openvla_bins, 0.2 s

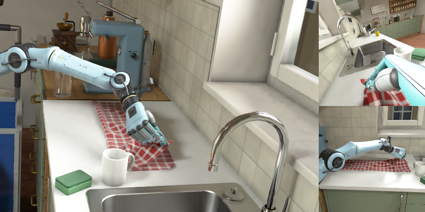R 9 121 1522, 66 74 14, -16 32 -93, 0, tips 19 48 150, 20 63 150, 8 54 75, -12 51 67, -26 50 60. Camera 711, 11 -93 -34

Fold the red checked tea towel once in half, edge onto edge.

135 134 123 128 134 124 0 128 128 128 128 128 128 128 128 128 128 128 128 128 128 128
